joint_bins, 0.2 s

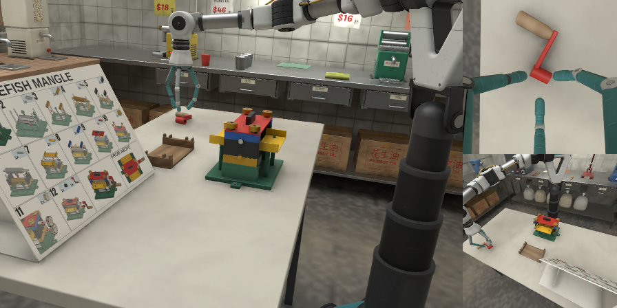R joints 52 68 -49 46 -102 84 27, 498 -673 64, -1 3 -100, -59 81 3, 44, tips 0 -28 199, 24 15 199, -25 14 199. Torso joints 457. Base. Camera 823 756 413, -33 -88 -34, -94 33 6

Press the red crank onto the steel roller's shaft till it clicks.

126 127 128 128 128 125 127 64 128 128 128 128 128 128 128 128 128 128 128 128 128
